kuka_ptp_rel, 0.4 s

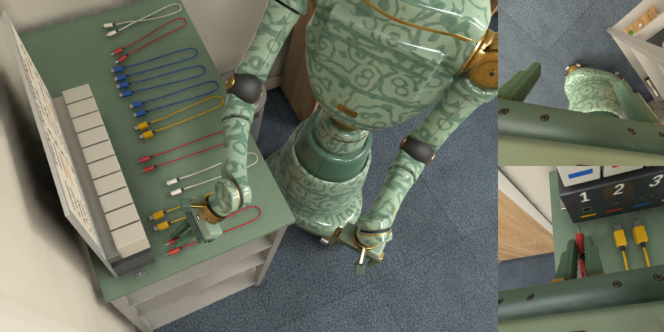R joints 51 6 -40 56 13 -85 93, 677 -216 899, 60 -40 -70, -55 -83 0, 12. L joints 17 -4 -3 90 42 -128 49, 431 198 790, 0 0 -100, 0 -100 0, 110. Torso joints 383. Base. Camera 934 41 2041, -42 -16 -89, -50 87 8

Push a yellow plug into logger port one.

R: PTP_REL {A1 4.89, A2 -4.34, A3 -4.35, A4 -11.33, A5 -1.15, A6 6.99, A7 -0.01}
R: GRIP(0.0)
